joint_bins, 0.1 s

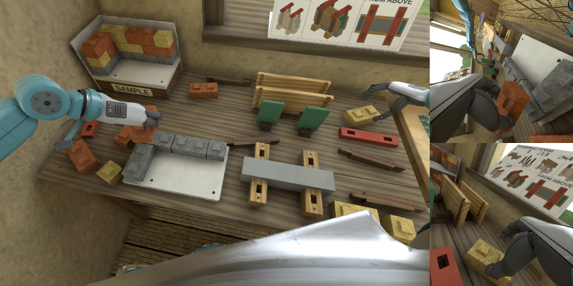R joints 16 61 7 47 109 -61 -56, 447 -627 65, 20 28 -94, 97 5 23, 64, tips 15 7 124, 21 86 125, 4 86 125. L joints 58 42 -58 106 78 -56 -64, 502 98 129, 50 -12 -86, 23 97 0, 46, tips 16 -16 124, 21 -78 125, 4 -78 125. Torso joints 326. Base. Camera 130 -16 548, 52 -12 -84, -23 -97 0

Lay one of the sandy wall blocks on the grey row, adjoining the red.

128 128 128 128 128 128 128 171 128 128 128 128 128 128 128 128 128 125 131 129 126 139 126 110 85 128 128 128 128 128 128 128 128 128 128 128 128 128
